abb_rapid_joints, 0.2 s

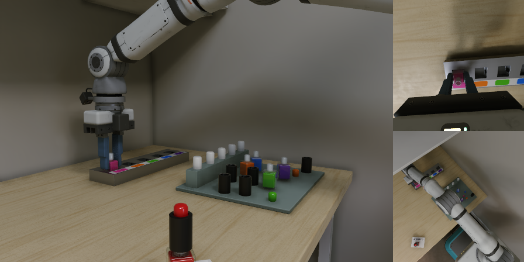R joints -2 70 49 0 61 4, 789 31 41, 0 0 -100, -4 -100 0, 27. Torso joints 520. Camera 239 583 225, 50 -85 -14, -86 -51 1
MoveAbsJ [-2.4,70.3,48.9,0.1,60.8,4.4], vmax, fine, tool0;
g_MoveTo 26.9;
Set_torso [520.4];

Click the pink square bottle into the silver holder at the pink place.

MoveAbsJ [-2.3,71.1,49.0,0.1,60.1,4.3], vmax, fine, tool0;
g_MoveTo 0.0;
Set_torso [519.3];
